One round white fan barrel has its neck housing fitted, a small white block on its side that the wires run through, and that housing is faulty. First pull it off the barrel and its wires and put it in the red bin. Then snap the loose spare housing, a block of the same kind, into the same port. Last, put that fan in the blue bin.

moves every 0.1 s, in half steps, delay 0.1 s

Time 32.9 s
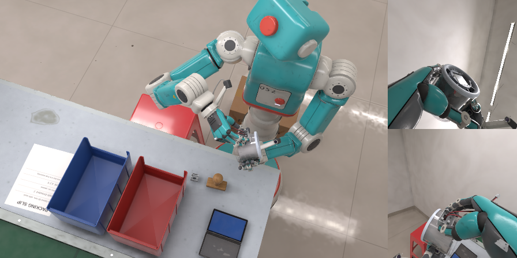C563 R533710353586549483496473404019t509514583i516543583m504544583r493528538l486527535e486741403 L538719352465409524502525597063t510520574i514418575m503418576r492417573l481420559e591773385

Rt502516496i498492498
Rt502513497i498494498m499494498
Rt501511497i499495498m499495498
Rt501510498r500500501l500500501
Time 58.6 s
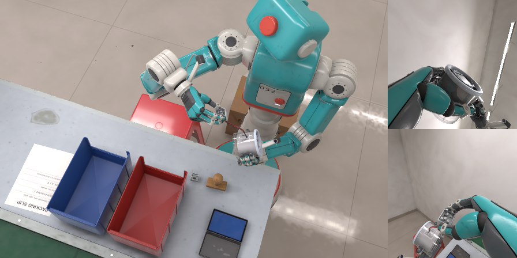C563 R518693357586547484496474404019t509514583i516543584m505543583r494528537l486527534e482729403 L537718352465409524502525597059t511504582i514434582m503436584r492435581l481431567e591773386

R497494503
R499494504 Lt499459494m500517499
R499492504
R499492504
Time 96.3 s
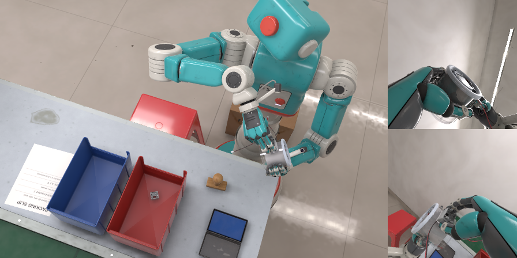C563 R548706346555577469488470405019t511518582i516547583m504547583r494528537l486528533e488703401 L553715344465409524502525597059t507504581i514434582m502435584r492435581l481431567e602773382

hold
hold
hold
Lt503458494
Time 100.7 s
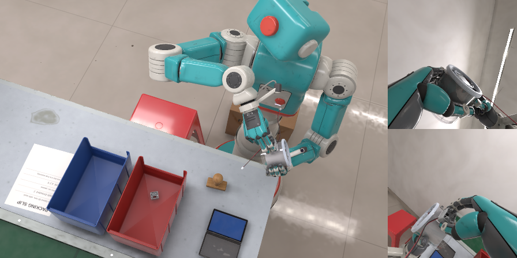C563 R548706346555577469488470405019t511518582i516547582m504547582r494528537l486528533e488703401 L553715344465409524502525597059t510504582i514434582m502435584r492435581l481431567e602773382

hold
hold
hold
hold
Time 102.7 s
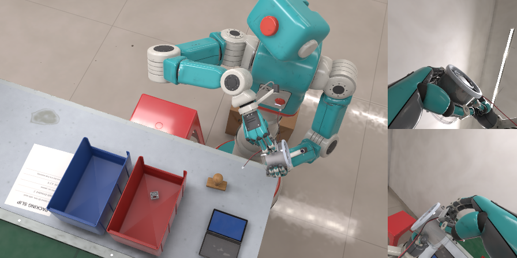C563 R549708346555577468494465406018t511518582i517547582m503546582r494528537l486528533e487705400 L553715344465409524502524597059t510504582i514434582m502436584r492435581l481431567e603773382

R513522498501498501500
R513522496t502527486i497484495 Lt503454491m500513498r500504500
hold
R510514498
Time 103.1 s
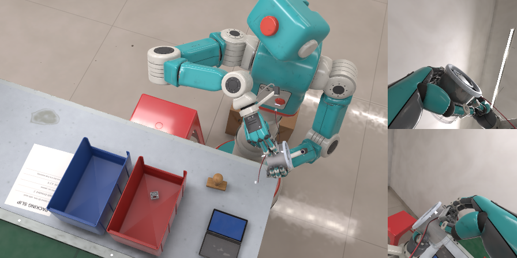C563 R549709346556577468495465406018t512519581i516548582m503547582r494528537l486528533e487706400 L554716343465410524502524597059t511503582i514433582m502435583r492434581l481431567e603773382

R507506501
R501498504
R499492504
R497490506501502499500
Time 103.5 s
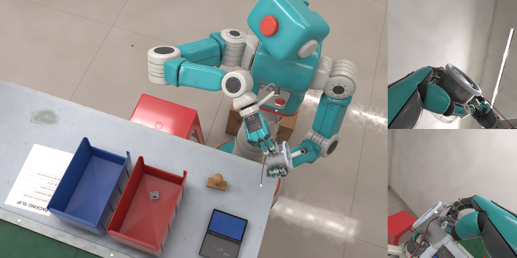C563 R549708346556577469495466406018t512519581i515548583m502547582r494528537l486528533e487705400 L553716344465409524502525597058t512502582i513433582m502435583r491434581l481431567e602773382

R497490506
R499490504501502501500
R500494503
R503500503
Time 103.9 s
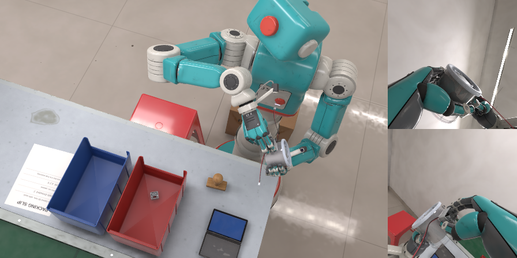C563 R548707347555577469493467406018t511519581i515548583m502547583r494528537l486528533e487704401 L553714344465409524502525597059t511502582i513433582m502435583r491434581l481431567e602773382

hold
R503500503
hold
hold
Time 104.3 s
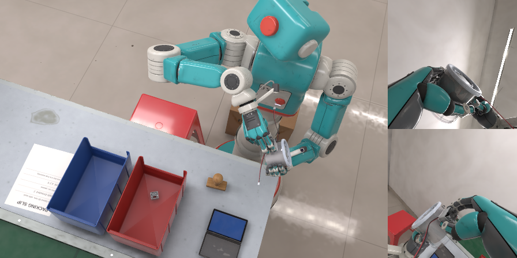C563 R548707347555577468493466406018t511519581i515548583m502547583r494528537l486528533e487705401 L553715344465409524502525597059t511502582i513433581m502435583r491434581l481431567e602773382

hold
hold
hold
hold
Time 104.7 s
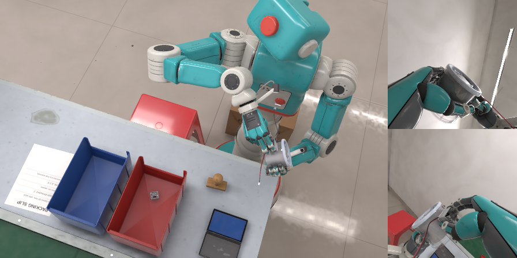C563 R548707347555577468493466406018t511519581i515548583m502547583r494528537l486528533e487705401 L553715344465409524502525597059t511502582i513433582m502435583r491434581l481431567e602773382

hold
Rt502525488i499484495 Lt501477500i500511502m501507500r500503500
Rt502523490i499485496m501486495 Lt500500499i500501500m500501500r500501500
Rm501487495 Lt500502500i500498500m500498500r500498500l500498499
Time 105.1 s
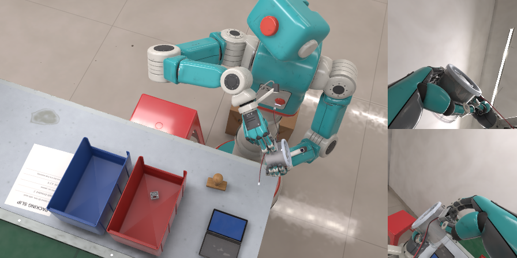C563 R548707347555577468493466406018t511519581i516548583m502547583r494528537l486528533e487705401 L553715344465409524502525597060t512503582i513432581m502434583r491434580l481431567e602773382

Rt502522491i498486496 Lt500503500i500496500m500496500r500495500l500496497
Lt500506498i500492497m500489496r500489496l500492494
Lt499514493i500483489m500484492r500483490l499490492
Rt501522492m500488496 Lt499517487i500484487m501487492r500487492l499492493
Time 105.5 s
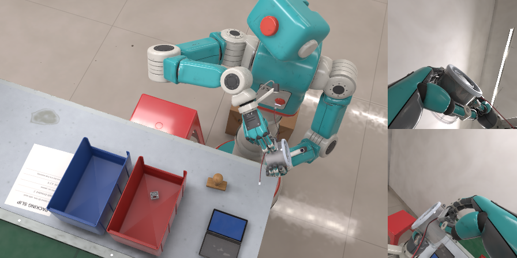C563 R548707347555577469493467406019t511518582i515547583m503546582r494528537l486528533e487705401 L553715344465409524502525597063t511510580i513425580m502427581r491427579l481425563e602773382

Lt498513489i501487489m501492494l499495494
Lt499504496i501498497l500499499
Lt500499501i500504502r501499499
Rt502523491i499489497 Lt500498503
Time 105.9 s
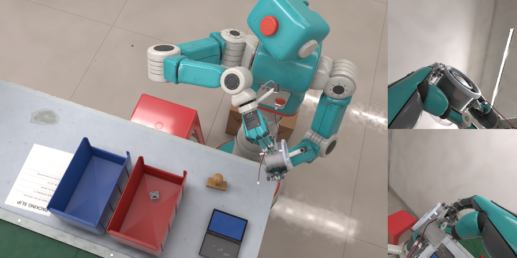C563 R548707347555577469493467406019t511517582i515546583m503545582r494528537l486528533e487705401 L553715344465409524502525597063t510524570i514412569m503417574r491416572l480419557e602773382

Li500503502
Lt500499501i500501501
hold
R497488506
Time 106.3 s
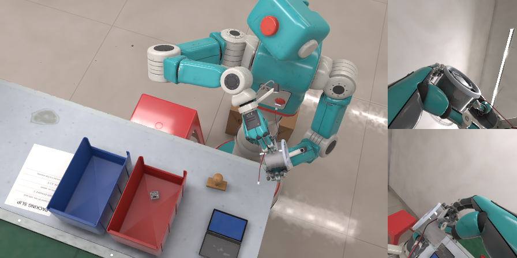C563 R548707347555577469493467406019t511517582i515546583m503545583r494528537l486528533e487705401 L553715344465409524502525597063t510522573i514416573m503416574r492416571l481420558e602773382

R486466512
R475448517
R468440522
R454454522501506501500
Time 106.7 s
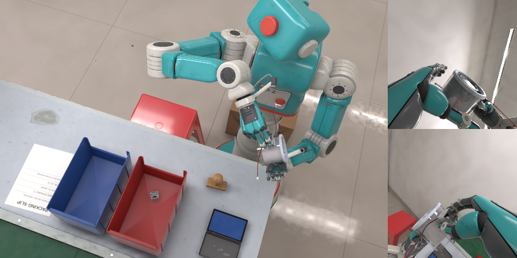C563 R544700349555577469493467406019t511517582i515546583m503545583r494528537l486528533e486702404 L553715344465409524502525597063t510522573i514417573m503416574r492416571l481420558e602773382

R438484521506514503500e482500541
R424516518511522505500
R414540517514528508500
R410554516514532508500
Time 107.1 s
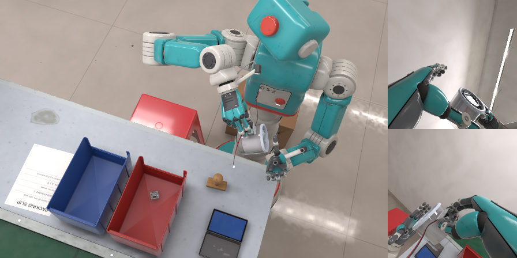C563 R530698352549580467483471406019t511517582i515546583m503545583r494528537l486528533e481704414 L553715344465409524502525597063t510522573i514417573m503416574r492416571l481420558e602773382

R408558514514532508500
R410556516514532508500
R410556516516532510500
R410556516516532510500
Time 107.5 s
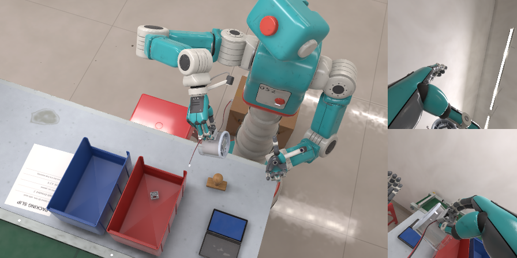C563 R510711355536586465463479409019t511517582i515546583m503545583r494528537l486528533e478711424 L553715344465409524502525597063t510522573i514417573m503416574r492416571l481420558e602773382

R410556513514530508500
R410556513514530508500
R410556516514532508500
R410556516516532510500
